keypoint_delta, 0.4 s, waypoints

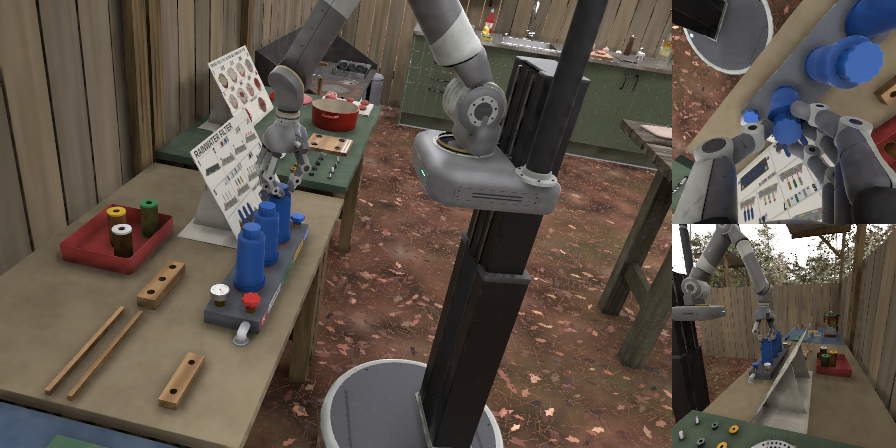R -69 607 1282, 0 100 0, -87 0 -50, 35, tips 0 -26 176, 30 17 175, 0 33 179, -30 17 176. Base. Camera 813, 6 48 87, 99 -12 0

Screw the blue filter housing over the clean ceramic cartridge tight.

R498500499490500458510501542t500516494i500500500m500480495r500500500 B500500500
